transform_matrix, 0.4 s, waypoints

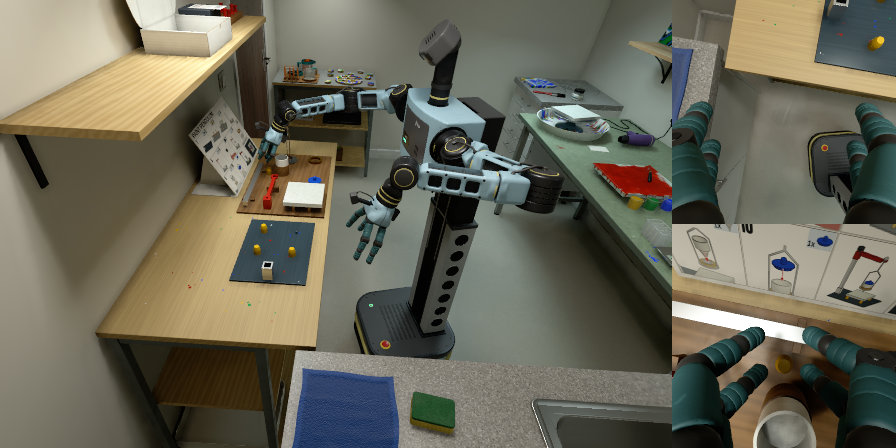R 613 -391 101, 47 -1 -88, -4 -100 0, 29, tips 19 -23 131, 19 23 131, -19 22 131, -19 -23 131. L 402 390 239, 42 -4 -91, -9 -100 0, 112, tips 19 66 131, 19 -66 131, -19 -66 131, -19 66 131. Base. Camera 648 1140 886, -19 -77 -60, -98 21 4
right matrix: 0.881 -0.040 0.471 0.613 -0.038 -0.999 -0.015 -0.391 0.471 -0.005 -0.882 0.101; gripper: 0.029; thumb: 0.019 -0.023 0.131; index: 0.019 0.023 0.131; middle: -0.019 0.022 0.131; ring: -0.019 -0.023 0.131
left matrix: 0.903 -0.089 0.421 0.402 -0.081 -0.996 -0.036 0.390 0.422 -0.001 -0.907 0.239; gripper: 0.112; thumb: 0.019 0.066 0.131; index: 0.019 -0.066 0.131; middle: -0.019 -0.066 0.131; ring: -0.019 0.066 0.131
base: 0.000 0.000 0.000

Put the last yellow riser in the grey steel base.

right matrix: 0.882 -0.041 0.469 0.611 -0.040 -0.999 -0.013 -0.390 0.469 -0.007 -0.883 0.045; thumb: 0.019 -0.022 0.132; middle: -0.019 0.023 0.131
left matrix: 0.903 -0.089 0.421 0.402 -0.081 -0.996 -0.037 0.390 0.423 -0.001 -0.906 0.239
